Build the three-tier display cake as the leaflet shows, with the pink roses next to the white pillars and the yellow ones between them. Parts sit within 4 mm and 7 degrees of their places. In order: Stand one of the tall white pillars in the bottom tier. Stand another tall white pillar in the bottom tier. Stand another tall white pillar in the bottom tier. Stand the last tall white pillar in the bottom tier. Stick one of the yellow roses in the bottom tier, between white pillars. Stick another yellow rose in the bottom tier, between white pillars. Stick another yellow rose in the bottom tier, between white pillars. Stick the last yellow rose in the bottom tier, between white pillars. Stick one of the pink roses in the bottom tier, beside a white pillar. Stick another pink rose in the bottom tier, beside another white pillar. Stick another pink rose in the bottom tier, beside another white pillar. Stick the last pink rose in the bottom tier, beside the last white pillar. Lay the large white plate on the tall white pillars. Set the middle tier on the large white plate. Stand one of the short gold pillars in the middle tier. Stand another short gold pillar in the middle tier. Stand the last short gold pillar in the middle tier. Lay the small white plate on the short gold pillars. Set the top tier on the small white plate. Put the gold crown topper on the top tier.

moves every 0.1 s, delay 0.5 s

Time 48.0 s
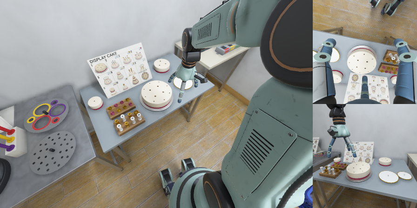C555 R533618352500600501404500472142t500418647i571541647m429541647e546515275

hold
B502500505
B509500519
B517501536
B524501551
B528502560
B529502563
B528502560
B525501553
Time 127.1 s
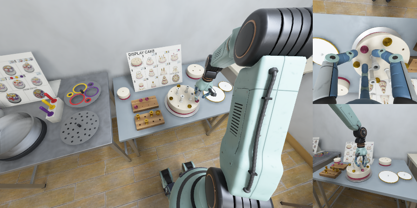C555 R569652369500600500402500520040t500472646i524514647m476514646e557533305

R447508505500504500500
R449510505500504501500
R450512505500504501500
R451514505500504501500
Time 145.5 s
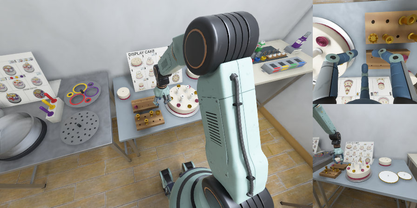C555 R505660360500600500404500527040t500472647i524514646m475514647e529536304

R460511503501499501500
R467511502
R478511501500499500500
R488510501500499500500
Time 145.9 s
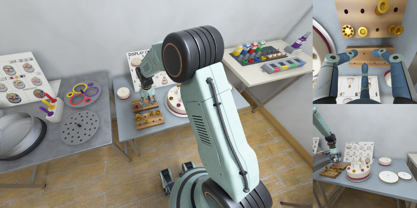C555 R484663361500600500403500525040t500472647i524514646m475514647e518543306

R495506501
hold
hold
hold
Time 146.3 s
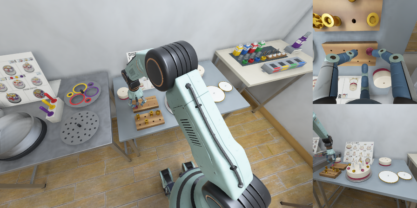C555 R466668362500600500403500524040t500472647i524514646m475514647e509552308

R501505500
R501510500
R501514500
R500514500
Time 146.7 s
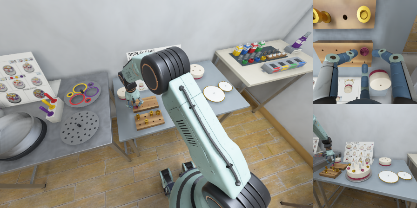C555 R463670362500600500403500524040t500472647i524514646m475514647e506555309

R500512500
R500509500t500506500i496498500m505497500
R500506500
R500503500t500506500m505497500
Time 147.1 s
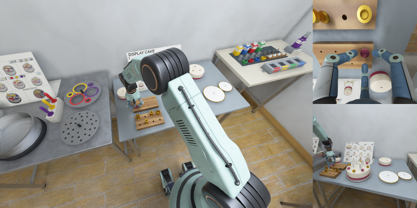C555 R463673362500600500403500524040t500472647i524514646m475514647e506556309

Rt500506500i496498500m505497500
Rt500506500m505497500
Rt500506500i496498501m505497500
Rt500500499i496498500m501500499
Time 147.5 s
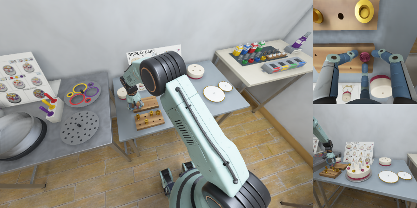C555 R463678362500600500403500524035t500475647i523513646m478513647e505559310

R500499500t500500499i498499500
R500494500t500507497i495497497m507496496
R500487500t500511496i491495495m512493495
R500477500i491494495m512493495
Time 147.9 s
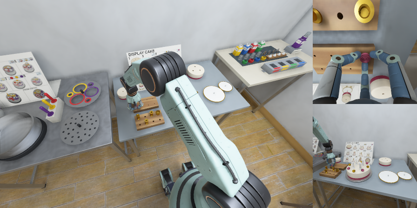C555 R463679362500600500403500524024t500481647i519511646m483510647e505560311

R502470501i490494495
R513469506500497500500
R525471511500495500500m510493495
R536479515499493500500
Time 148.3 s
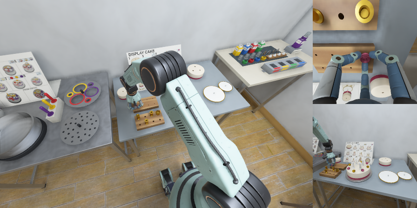C555 R463677362500600500403500524022t500482647i517510647m484510646e505559310

R543486519499492500500
R545491520500492500500
R545492520500492500500
R545493520500492500500
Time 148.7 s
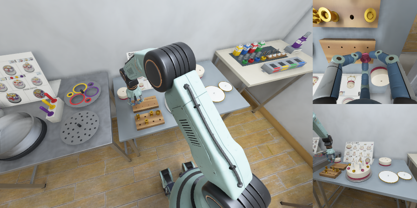C555 R467665364500600501402500521021t500483646i517510646m484510647e509552308

R545494520500492499500
R546495521500492499500
R546496521500492500500
R546498520500492500500
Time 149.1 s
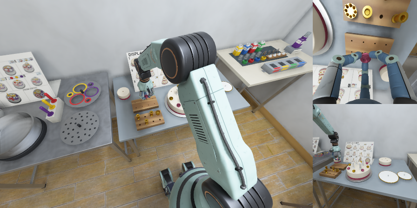C555 R485658372499600500400499509021t500483647i517510646m484510647e519546309

R545500520500492500500
R538502517500493499500
R531504513501494499500
R521506509501496500500
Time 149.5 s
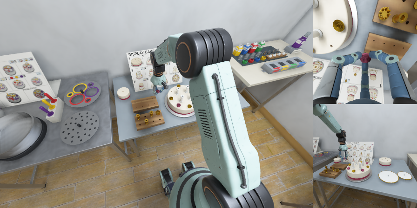C555 R505656381500600500400500497021t500483647i517510646m484510647e528545312

R513508506500497500500
R506505503
hold
hold
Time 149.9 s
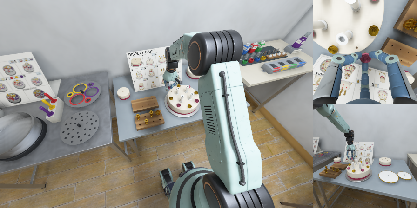C555 R523656389500600499401500486021t500483647i517510646m484510647e536548316

hold
R499504500
R499508501
R499510500t500508497i489495495m510492495
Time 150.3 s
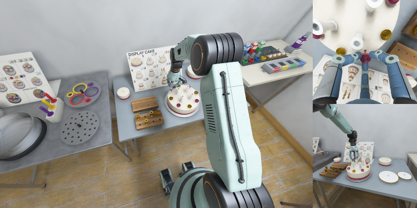C555 R528658392500600500402500482021t500483647i517510646m484510647e539550319

R500509500
R501509500
R501509500
R500509500
R500508500
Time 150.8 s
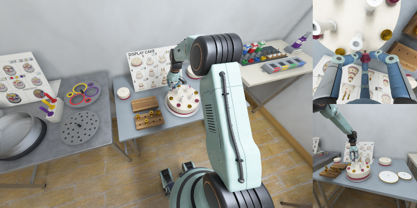C555 R528660392500600500402500482021t500483647i517510646m484510647e539551319

R500505500
R500503500
R500502500
hold
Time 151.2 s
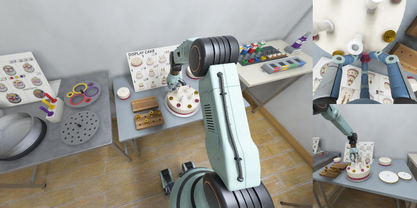C555 R528664392500600500402500482021t500483647i517511646m483509647e539553321

Rt500510496i489492494m513493494
Rt500511495i488492493m515492493
Rt500509496i490493495m511494495
Rt500503499i496498499m504498499
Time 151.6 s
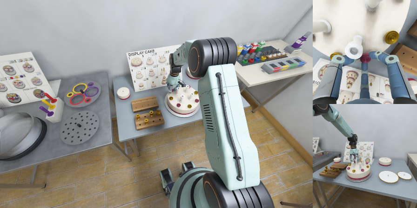C555 R528666392500600500402500482021t500483647i517511646m483509647e539554321

Rt500499500i501501500m499501500
Rt500497500i503502500m497502500
Rt500495500i504503500m496502500
Rt500490500i508505500m492505500
Rt500489500i506503501m492505500
Rt500491499i502501500m495503499
Ri500499500m499501500
Rt500500499m501500500
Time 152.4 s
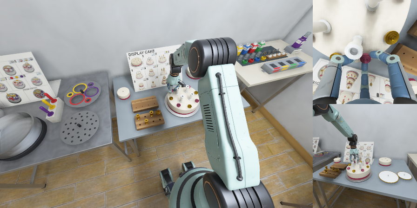C555 R528667392500600500402500482025t500481647i519512646m482510647e539554321

Rt500503500
Rt500503501
hold
hold
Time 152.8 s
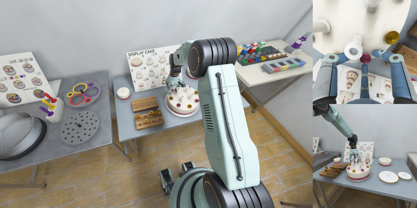C555 R528667392500600500402500482043t500469646i525515647m474514646e539554321

R500499500
R500494500
R500488500
R500480500
R500473499
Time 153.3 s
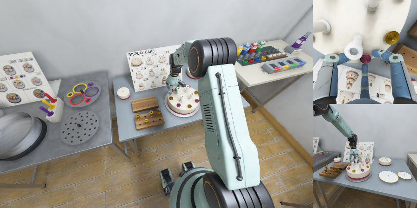C555 R528667392500600500402500482041t500471647i524514647m475514646e539554321

R501465494
R502462487
R503463479
R504467472
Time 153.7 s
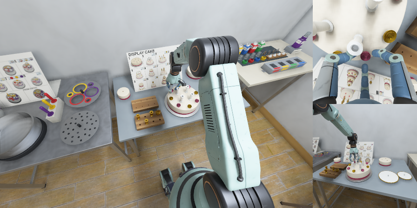C555 R528663392500600500402500482040t500472647i524514647m475514646e539553321

R504475471
R504485474
R503497482
R501504489
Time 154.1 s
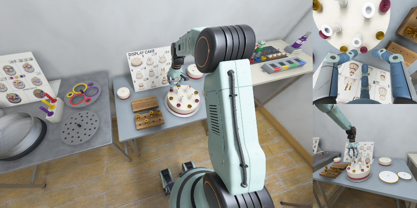C555 R528648388500600500402500482040t500472647i524514647m475514646e540544314

R500505495
hold
hold
hold
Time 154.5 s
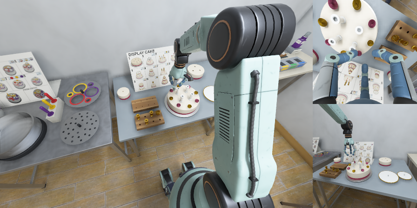C555 R530639377500600500402500482040t500472647i524514647m475514646e542532304

B502498500
B510493500
B521486500
B533479500
B541474500
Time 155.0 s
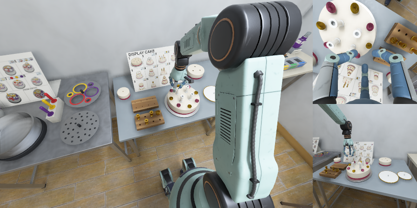C555 R531640374500600500402500482040t500472647i524514647m475514646e542531302

B548469500
B550467500
B551467500
B548469500
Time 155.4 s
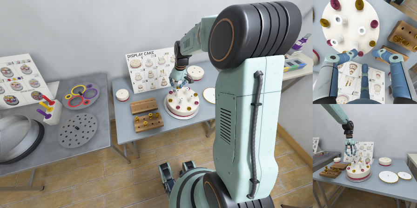C555 R531640375500600500402500482040t500472647i524514647m475514646e541531301

B543472500
B537476500
B528482500
B517489500
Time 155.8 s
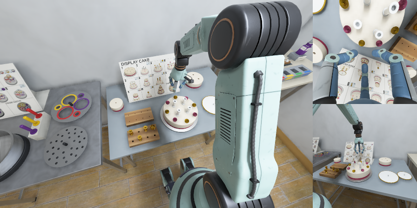C555 R531640375500600500402500482040t500472647i524514647m475514646e541531299

hold
hold
hold
hold
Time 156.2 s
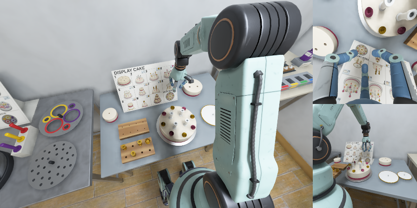C555 R530641374500600500402500482040t500472647i524514647m475514646e541531300

hold
hold
hold
R505502498
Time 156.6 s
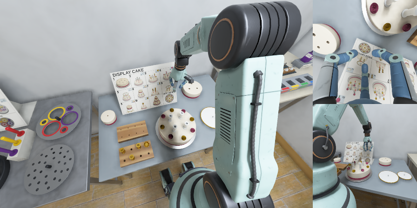C555 R531640375500600500402500482040t500472647i524514647m475514646e542531303

R512506495500501500500
R519509492500502500500
R526512489500503500500
R533516487500504500500
